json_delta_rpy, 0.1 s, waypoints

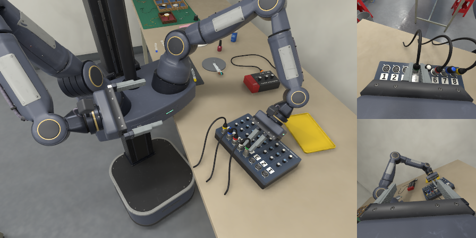R 361 -104 375, 14 99 -7, 90 -16 -41, 110. L 484 203 98, -4 -71 -70, -100 6 0, 17. Base. Camera 760 -275 768, -58 37 -73, 56 83 -2

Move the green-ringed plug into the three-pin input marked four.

{"right": {"position": {"x": -0.4, "y": -0.3, "z": 0.1}, "rotation": {"roll": 0.0, "pitch": -0.1, "yaw": 0.0}}, "left": {"position": {"x": -0.5, "y": 0.0, "z": -2.1}, "rotation": {"roll": -0.3, "pitch": 0.0, "yaw": -0.1}, "grip": 0.00}, "base": {"forward": 0.0, "left": 0.6, "turn_left": 0.0}}
